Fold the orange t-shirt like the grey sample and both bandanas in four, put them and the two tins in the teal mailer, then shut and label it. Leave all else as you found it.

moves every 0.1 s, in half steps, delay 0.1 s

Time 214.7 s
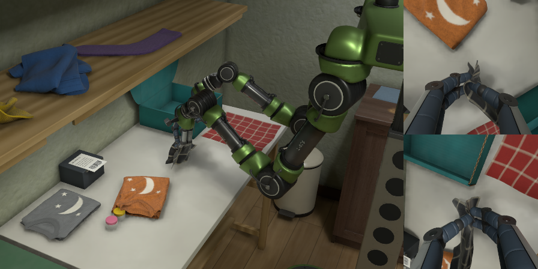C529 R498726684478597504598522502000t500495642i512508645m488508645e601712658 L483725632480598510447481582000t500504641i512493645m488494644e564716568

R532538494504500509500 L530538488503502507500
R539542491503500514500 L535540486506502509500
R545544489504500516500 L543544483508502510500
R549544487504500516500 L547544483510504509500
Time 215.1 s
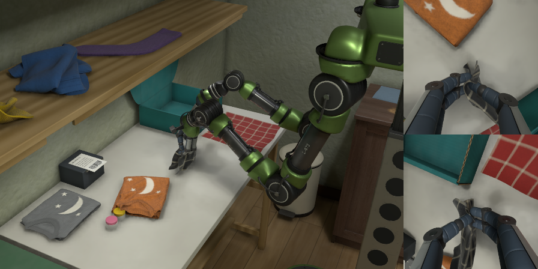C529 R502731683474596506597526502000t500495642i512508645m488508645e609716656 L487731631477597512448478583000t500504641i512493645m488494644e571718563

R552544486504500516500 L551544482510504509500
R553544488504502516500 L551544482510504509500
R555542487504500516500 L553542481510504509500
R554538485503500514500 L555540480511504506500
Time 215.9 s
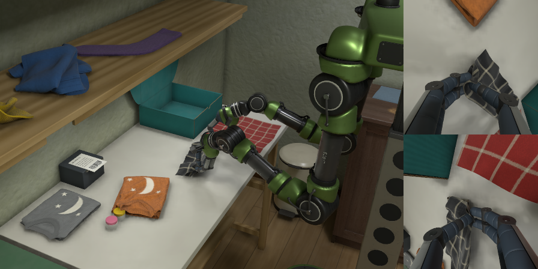C529 R519745678458590509591542503000t500495642i512508645m488508645e636722647 L504745626469592524455463581000t500504641i512493645m488494644e593722547

R551528486504500509500 L551528482509504507500
R549524487503500507500 L547524483507502506500
R545520489503500507500 L543520485504500505500
R541518490 L539518485504500505500
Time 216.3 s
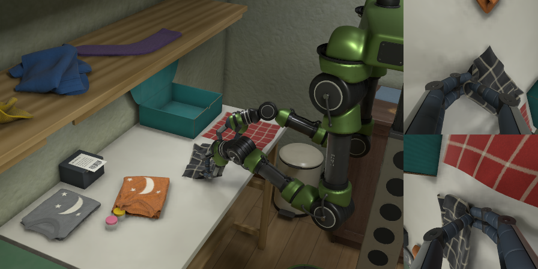C529 R526750676453588510588547504000t500495642i512508645m488508645e648722643 L512749624466589529458458580000t500504641i512493645m488494644e602722539

R529512493502500506500 L530512488
R518506497
hold
R505500502500500500500
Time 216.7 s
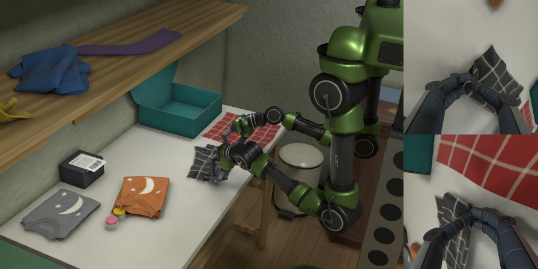C529 R530752674451586511587549505000t500495642i512508645m488508645e654722641 L516751623464588531459456579000t500504641i512493645m488494644e606721534

hold
R503498501
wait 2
R503498501499500498500t500513493i500488494m500488494
R504496500t500504498i500496498m500496498
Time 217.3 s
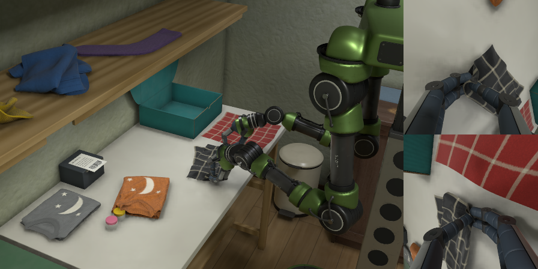C529 R531752674451587510587549504000t500495642i512508645m488508645e654722641 L516751623464588531459456579000t500504641i512493645m488494644e606721534

R504494500499500496500t500492503i500506501m500506501
R504494500t500489504i500508502m500508502
R504490500500500496500t500482503i500514501m500514501 Lt500487494
R502486499500500494500t500492502i500506501m500506501
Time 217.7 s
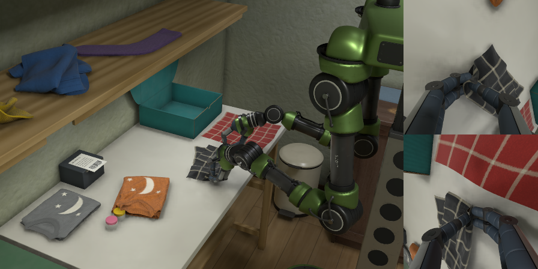C529 R531751675452587510588548504006t500489644i512512646m488512646e654722641 L516751623464588531459456580000t500504641i512493645m488494644e607721534

R500476500497500486500t500493500i500507500m500507500
R495468504495500476500 L502500499
R490462508492500469500t500497500i500504500m500504500 Lt500487493
R485464512492500464500t500498500i500502500
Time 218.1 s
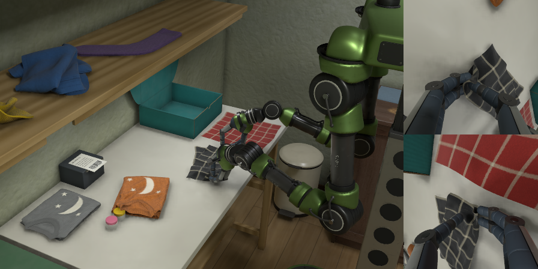C529 R531748675458590509591541504026t500478646i512521647m488521647e650722643 L516751623464588531459456580000t500503641i512492645m488494645e607721534

R479472517492502462500
R470482523493502460500
R464494527494502457500
R456502530493500455500
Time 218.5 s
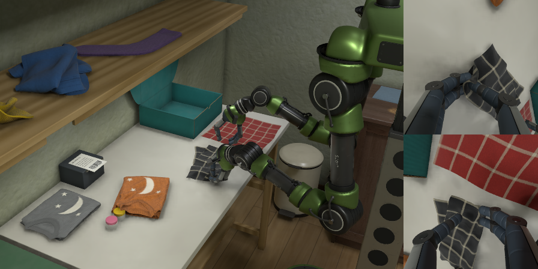C529 R528744677478597505598522502030t500476646i512523647m488523647e634722648 L516752623464588531459456580000t500503641i512492645m488494645e607721534

R452508532493500455500
R454508531492500458500
R469504521495500470500
R485500510
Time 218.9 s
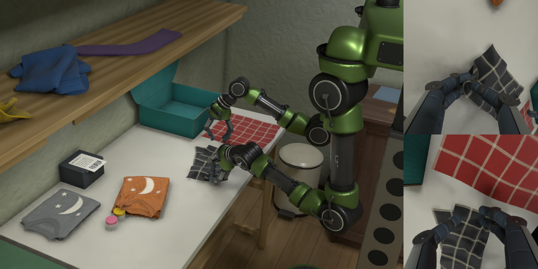C529 R520745682504600501600496501030t500476646i512523647m488523647e613717655 L516752623464588531459456580000t500503641i512492645m488494645e607720534

hold
hold
hold
hold
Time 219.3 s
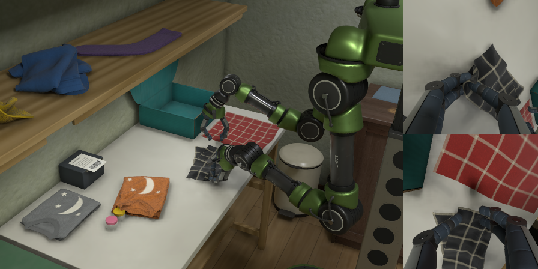C529 R519745684511599500599489501030t500476646i512523647m488523647e608715657 L516752623464588531459456580000t500503641i512492645m488494645e607720534

R502510499500500500500
R503520501501500497500
R504528500500500496500
R504528500500500494500
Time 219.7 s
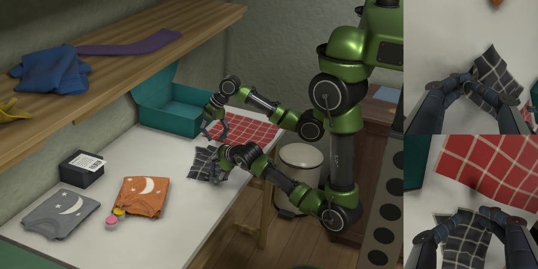C529 R519747684511599500599489501030t500476646i512523647m488523647e608715657 L516752623465588531459456580000t500503641i512492645m488494645e607720534

R504526499
R502520499
R502518499
R502514499
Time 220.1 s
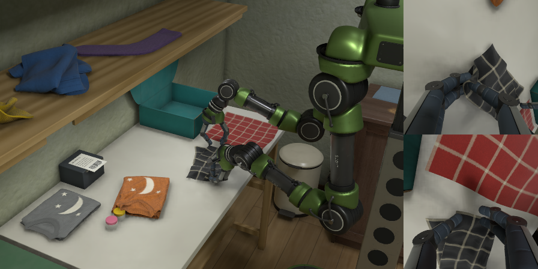C529 R519751684514599500599486501030t500476646i512523647m488523647e608715657 L516752623465588531459456580000t500503641i512492645m488494645e607720534

R500510500
R496504500
R487502501
R479502502
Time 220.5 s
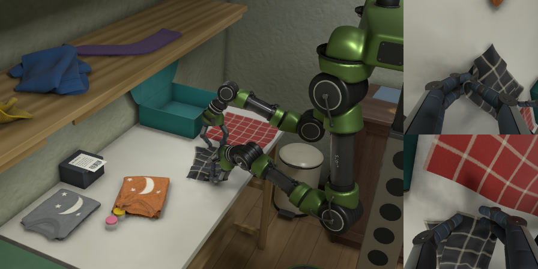C529 R519753684514599500599486501029t500477645i512523647m488523647e608715657 L516752622464588531459456580000t500503641i512492645m488494645e607720534

R473502502
R472502500t500498501
R470500501t500497501
R470502501t500496501
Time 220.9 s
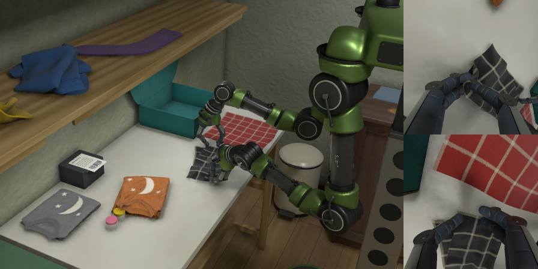C529 R515753684514599500599486501028t500478645i512523647m488523647e605713658 L516752623464588531459456580000t500503641i512492645m488494645e607720534

R470502501
R470502501t500495501
R471502503
R471502503
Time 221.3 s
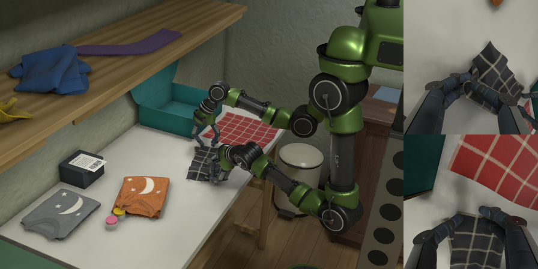C529 R510753684514599500599486501028t500478645i512523647m488523647e600711659 L516752623464588531459456580000t500503641i512492645m488494645e607720534

Rt500495502
R489502500
hold
hold
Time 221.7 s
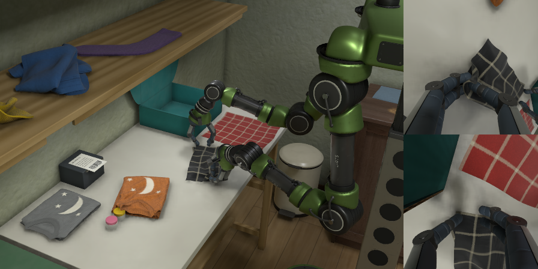C529 R506753685514599500599486501030t500476646i512523647m488523647e597709659 L516752623464588531459456580000t500503641i512492645m488494645e607720534

Rt500496501
hold
R502504499 L504498499t500489495i500512495m500512495
R497504499 L512496497t500498499i500504498m500504498
R495504498 L516496496t500510503i500494501m500493501
R493504498 L517496495t500514504i500491501m500490501
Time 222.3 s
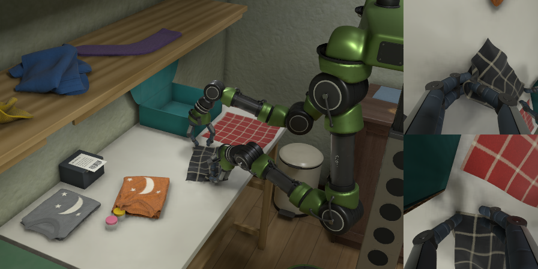C529 R505753685513599500599487501030t500476646i512523647m488523647e596709659 L516751622464588531459456580000t500504641i512492645m488493645e607720534

R495504498 L516496496t500517504i500489502m500487502
R496502500t500496500 L516496496t500510502m500492501
R497502499 L514496497t500506501i500494501m500494501
R497498499 L516496496i500497500m500497500
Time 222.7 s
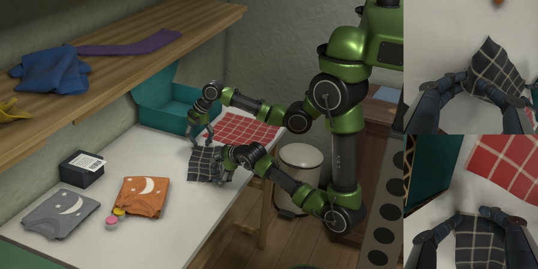C529 R504753684514599500599486501030t500476646i512523647m488523647e595708660 L519751622464588531459456580020t500520645i512482647m488482646e608720532

R499492498t500497501 L519494493499502498500t500502500i500497500m500497500
R500484500 L524492490495504498500
R504476500t500499501 L527488492491506495500t500502500i500498500m500498500
R510468503t500502500 L526482494489508494500
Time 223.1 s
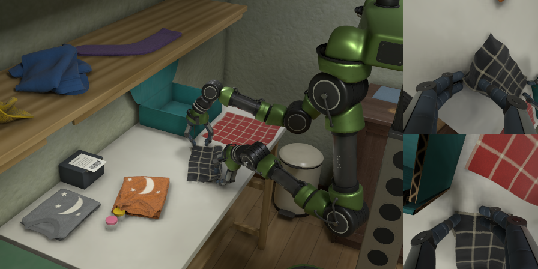C529 R503752684514599500599486501033t500473646i512523647m488523647e595708660 L522750621465589530459456580027t500522646i512479647m488479647e610719530

R521464505501498504500i500501500 L518476502488512492500t500503500i500498500m500498500
R535462506501492508500t500502499 L509468507484518491500t500502500m500498500
R549460509499488513500i500501500m500501500 L496462512481524490500t500503500i500497500m500497500
R560460511499486513500 L490456517477528490500
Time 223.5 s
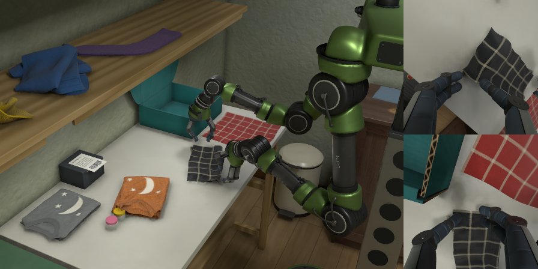C529 R506747685512599501599488503032t500474646i512523647m488523647e597709660 L525747621471592526463464585031t500525646i512477647m488477647e608720532

R565460513498484516500t500499500i500501500m500502500 L483454522476528488500t500503500i500497500m500497500
R566462515500484515500 L481456527476530488500
R565466517499484513500i500501500 L477464533478530487500t500502500i500498500m500498500
R561470519498484507500 L473476541480532488500
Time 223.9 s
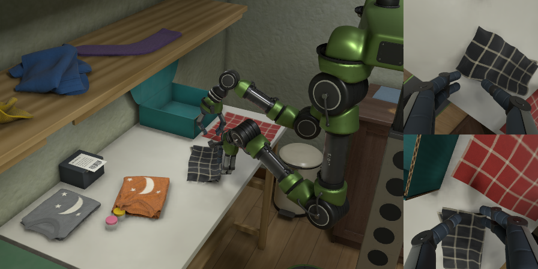C529 R515740687503600500599497511033t500474645i512524647m488525647e607714659 L523740624480596518475478594037t500528646i512474647m488473647e597722543

R556476521499484503500i500501500 L471488550483534490500t500502500i500498500m500498500
R552480522500484500500 L469498557485534489500
R549482526500484500500 L469506562485534489500t500502500i500498500m500498500
R549484526500484500500 L469508564487534488500
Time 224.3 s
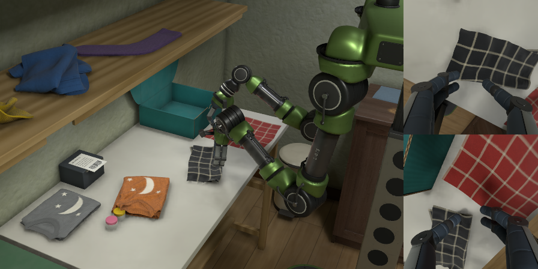C529 R525736691499600500598501520034t500474645i512525647m488525647e613716660 L518738631489599510492489599041t500530646i512472647m488472647e583721556

R549484526499486498500t500499500i500501500m500501500 L468508565487534488500t500502500i500498500m500498500
R549484526499486498500 L468508565487534490500
R540486521499488498500 L474506553488530492500
R527490513 L485504534
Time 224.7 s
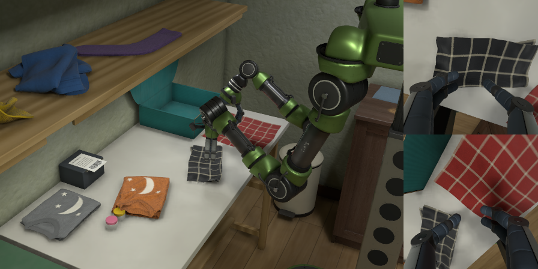C529 R532734695500600500596500529035t500473645i512526647m488526647e616717661 L512739642498600503511497599045t500532646i512470647m488470647e570717568

hold
hold
hold
L501498497
